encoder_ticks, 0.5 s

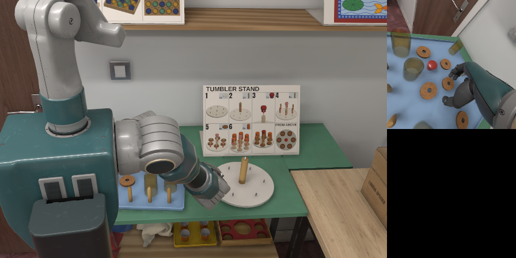R joints 23 29 -31 99 35 -68 2, 550 -110 1004, -2 -2 -100, 87 49 -3, 55, tips 14 12 124, 24 81 125, 6 81 125, -10 40 66, -22 40 59. Torso joints 917. Base. Camera -535 -111 1867, 81 -18 -56, -19 -98 4
2311,2382,1699,3170,2447,1275,2072,55,14,12,124,24,81,125,6,81,125,-10,40,66,-22,40,59,917,0,0,2048

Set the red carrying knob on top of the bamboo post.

2418,2273,1593,2975,2573,1341,1815,54,15,12,124,24,81,125,6,81,125,-10,40,65,-21,40,58,917,0,0,2048
